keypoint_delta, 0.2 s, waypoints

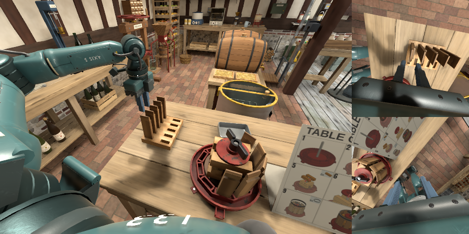R 347 161 31, 0 100 -1, 56 -1 -83, 52. L -123 311 435, 1 100 0, 38 0 93, 26. Base. Head 29 40. Camera 530, 0 64 76, 100 0 0

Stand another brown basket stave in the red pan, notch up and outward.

R500500500 L487518504498500501502500499 B500500500
